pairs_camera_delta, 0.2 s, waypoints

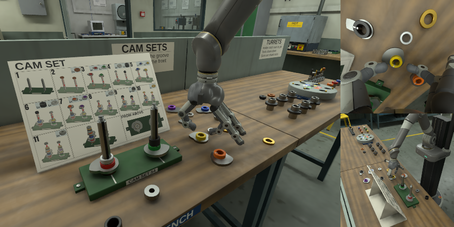R 110 60 644, -1 91 42, 91 18 -38, 45, tips 0 -35 158, 30 125 157, 0 33 160, -30 125 157. Camera 362, 3 -90 -43

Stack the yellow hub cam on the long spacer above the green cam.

position x=-1 y=+16 z=+7 rotation rx=+0.0 ry=+0.0 rz=+0.1 grip=+1 thumb thumb_x=+0 thumb_y=-1 thumb_z=+1 index index_x=+0 index_y=+0 index_z=+0 middle middle_x=+0 middle_y=+0 middle_z=+0 ring ring_x=+0 ring_y=+0 ring_z=+0
